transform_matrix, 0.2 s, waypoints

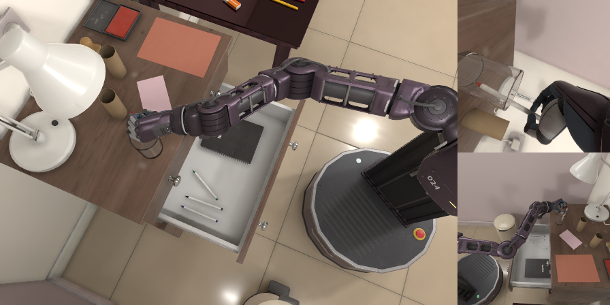R 627 -541 933, 29 -90 -34, 96 26 13, 0, tips 14 28 90, 16 43 92, 6 37 54, -9 36 48, -19 35 44. Camera 618 -151 1657, -17 -26 -95, -83 56 0
matrix: 0.026 0.958 0.286 0.627 0.358 0.258 -0.897 -0.541 -0.934 0.125 -0.336 0.933; gripper: 0.000; thumb: 0.014 0.028 0.090; index: 0.016 0.043 0.092; middle: 0.006 0.037 0.054; ring: -0.009 0.036 0.048; little: -0.019 0.035 0.044

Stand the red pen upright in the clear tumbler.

matrix: 0.025 0.958 0.286 0.627 0.358 0.258 -0.897 -0.541 -0.933 0.125 -0.336 0.929; thumb: 0.015 0.032 0.088; index: 0.017 0.039 0.089; middle: 0.005 0.038 0.053; ring: -0.009 0.036 0.047; little: -0.018 0.035 0.044
